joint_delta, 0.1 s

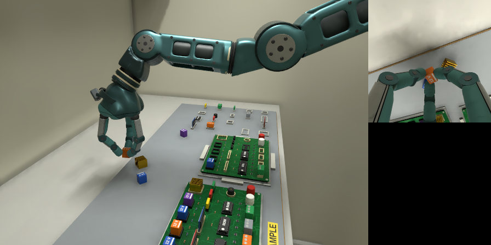R joints 9 57 39 23 -62 143, 707 -59 78, 0 0 -100, -91 -40 0, 15, tips 0 -16 151, 14 8 152, -14 8 152. Torso joints 672. Base. Camera 560 524 388, 1 -92 -38, -100 -1 0

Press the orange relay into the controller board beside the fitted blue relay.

R506499517527464453485t500514493i481489489m519489489 B500500500
